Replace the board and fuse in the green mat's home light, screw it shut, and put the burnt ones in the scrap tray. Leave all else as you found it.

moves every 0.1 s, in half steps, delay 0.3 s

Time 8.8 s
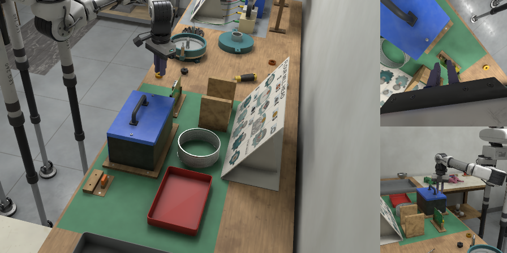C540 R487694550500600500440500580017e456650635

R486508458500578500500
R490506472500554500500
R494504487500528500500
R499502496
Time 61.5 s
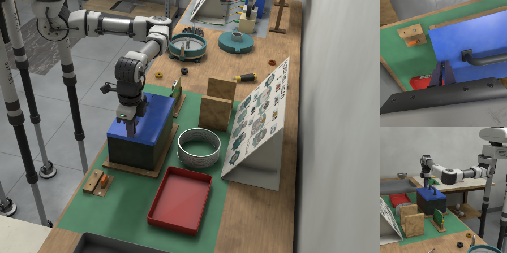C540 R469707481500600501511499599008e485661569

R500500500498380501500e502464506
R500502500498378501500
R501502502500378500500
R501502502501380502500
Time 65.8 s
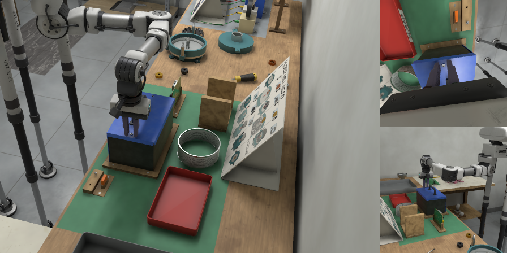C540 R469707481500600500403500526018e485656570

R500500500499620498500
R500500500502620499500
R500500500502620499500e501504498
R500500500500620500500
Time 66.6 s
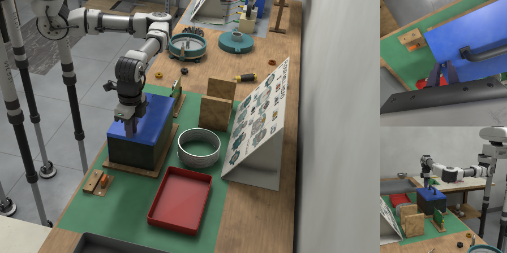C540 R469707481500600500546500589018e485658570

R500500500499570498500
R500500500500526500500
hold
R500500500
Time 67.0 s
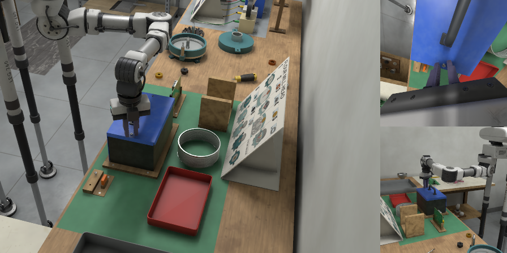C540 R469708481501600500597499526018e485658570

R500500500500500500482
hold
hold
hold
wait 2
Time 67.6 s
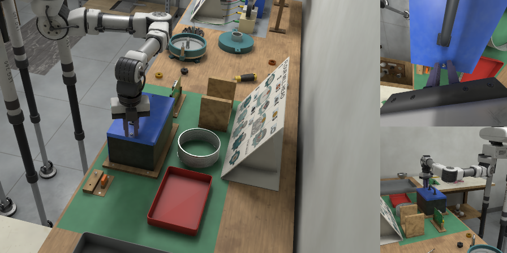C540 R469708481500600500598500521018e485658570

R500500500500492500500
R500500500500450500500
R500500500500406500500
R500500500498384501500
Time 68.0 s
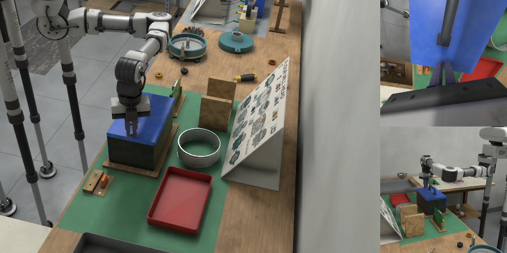C540 R469708481500600500598500521008e485658570

R500500500498380501500
R500500500498380501500e502512499
R500500500501380502500
R500500500501380502500
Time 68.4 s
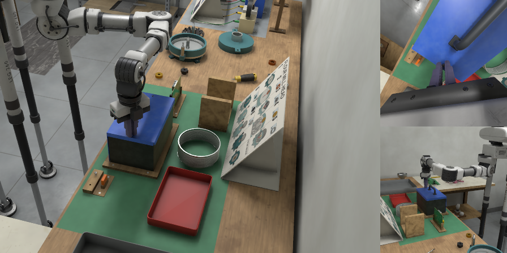C540 R469708481501600500570499571008e485656570

R500500500498380501500e501500502
R500500500498380501500
R501500502500378500500
R501500502500378500500e502500499
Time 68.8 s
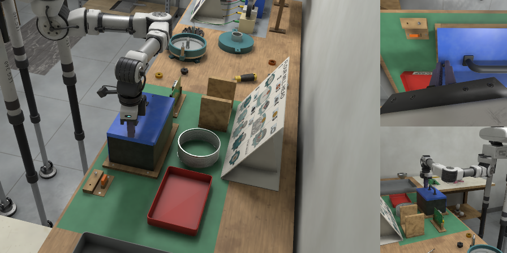C540 R469708481500600501489499599008e485657570

R501500502500380500500
R501500502500380500500
R501500502500380500500e502500499
R501500502500380500500
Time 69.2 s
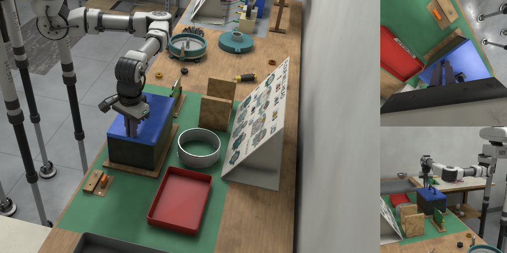C540 R469708481500600500415500553008e485657570

R499500502500380500500
R499500502498380501500
R499500502499380502500
R499500502501380502500e501504502
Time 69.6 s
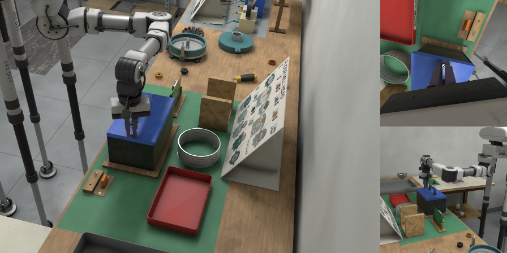C540 R469708481501600500406501467008e485657570

R498500501501380502500
R498500501501380502500
R498500501501380502500
R498500501500380500500e501500502
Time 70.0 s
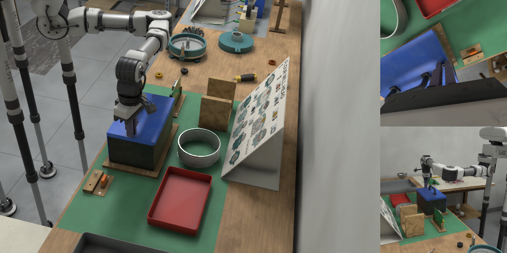C540 R469707481500600500467500406008e485656571

R498500501500388500500
R498500501501428502500
hold
hold
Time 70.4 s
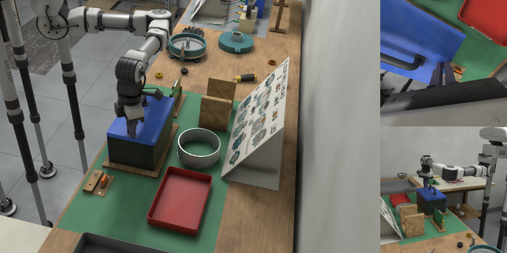C540 R469707481501600500553499415008e485656571

hold
R500500500500500500510
R500500500500500500509
hold
hold
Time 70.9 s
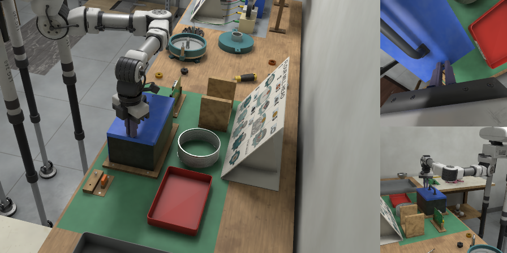C540 R469707481500600500577500436008e485656570

R500500500500528500500
R500500500500576500500
R500498500500608500500
R500498500500618500500
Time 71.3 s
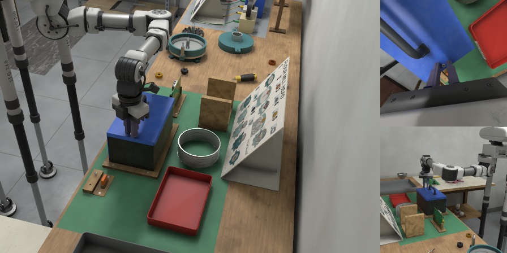C540 R469707481500600500577500436017e485656570

R500500500500620500500
R500500500499620498500e500506500
R500500500499620498500
R500500500502620499500
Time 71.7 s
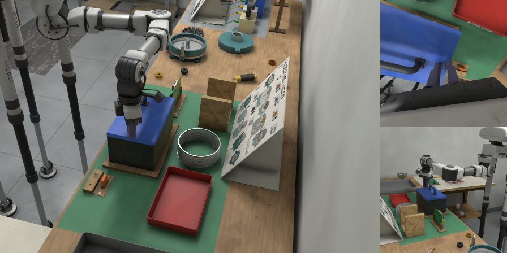C540 R469707481500600500518500402017e485656570

R500500500502620499500
R500500500500620500500e502508499
R500500500500620500500
R500500500500622500500
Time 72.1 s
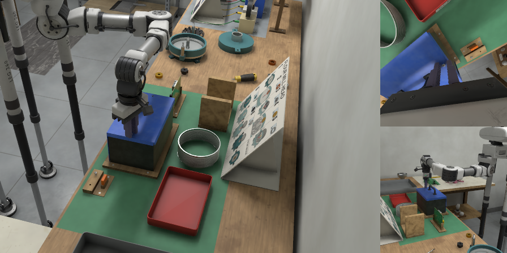C540 R469707481500600500435500424017e485656570

R500500500500622500500
R500500500500620500500
R500500500499620498500
R500500500499620498500e501506502
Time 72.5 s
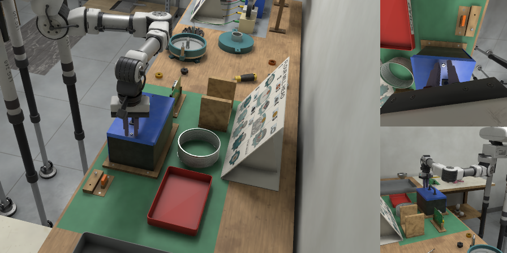C540 R469707481500600500400500504017e485657570

R500500500502620499500
R500500500502620499500
R500500500500620500500
R501500502500620500500
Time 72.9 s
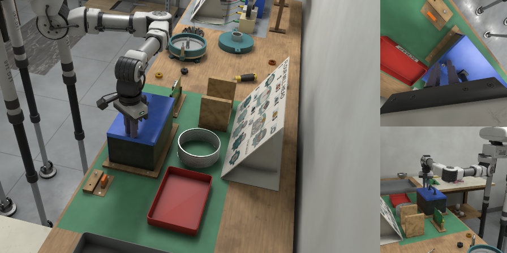C540 R469707481501600500441501580017e485657570

R500502500502620499500
R500502500502620499500
R500502500500620500500
R500500500500620500500
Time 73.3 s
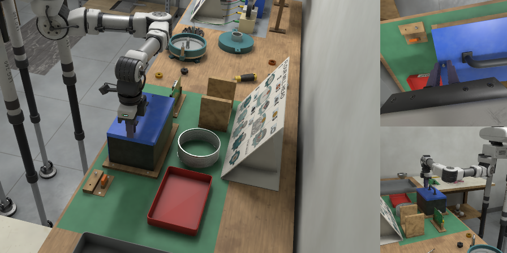C540 R469707481500600500526500597017e485658570

R500500500500594500500
R500500500500546500500
R500500500500512500500
hold
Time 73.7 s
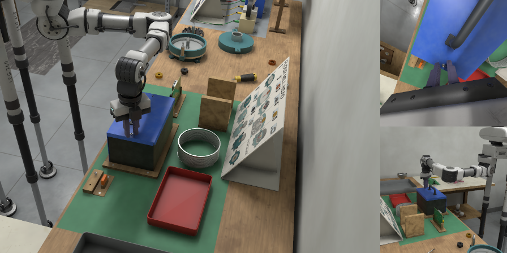C540 R469708481500600500591500541017e485657570

hold
hold
R500500500500500500483
hold
hold
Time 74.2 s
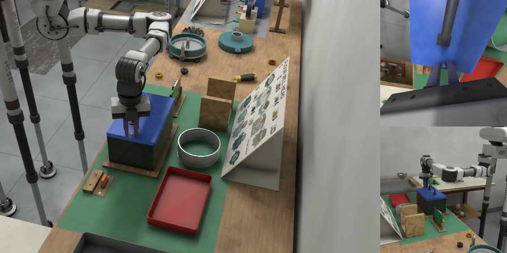C540 R469708481500600500598500521017e485657570

hold
hold
hold
R500500500500492500500
R500500500500450500500
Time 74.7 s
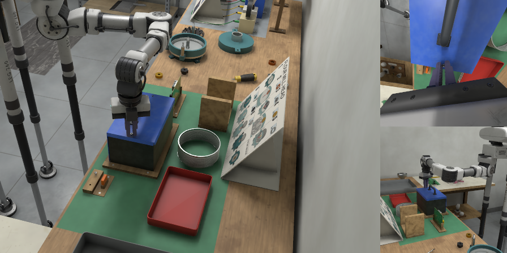C540 R469708481500600500598500521008e485657570

R500500500500406500500
R500500500500384500500
R500500500500380500500
R500500500500380500500
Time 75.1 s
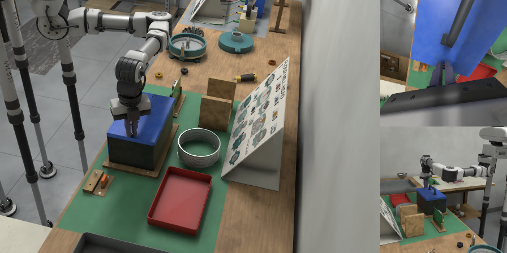C540 R469708481500600500589500545008e485657570

R500500500500380500500
R500500500498380501500
R500500500498380501500e502526499
R501500502500380500500
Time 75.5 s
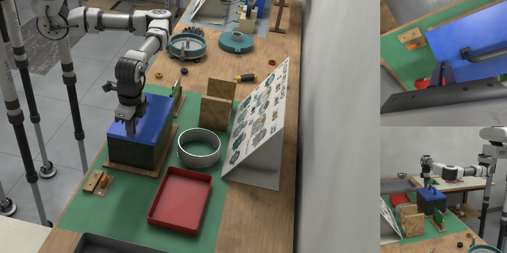C540 R469708481500600500522500598008e485655570

R501500502500378500500
R501500502500378500500e501502502
R501500502498380501500
R501500502498380501500
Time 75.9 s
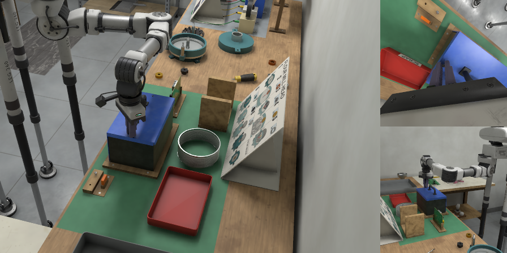C540 R469707481500600500438500578008e485657570

R501500502501380502500
R501500502501380502500e501500498
R499500502500380500500
R499500502500380500500
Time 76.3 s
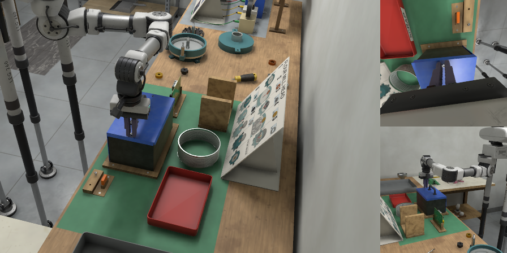C540 R469707481500600499400500500008e485657570

R499500502501380502500e501502502
R499500502501380502500
R499500502501380502500
R498500501500380500500
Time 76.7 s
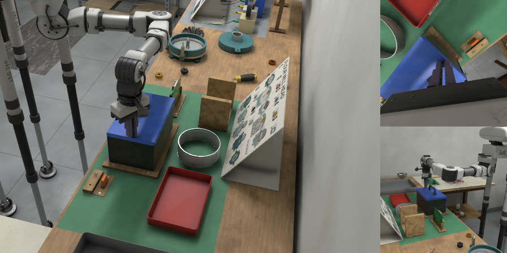C540 R469707481501600500437500422008e485657570

R498500501500380500500e501498502
R498500501501380502500
R498500501501388502500
R498500501500428500500
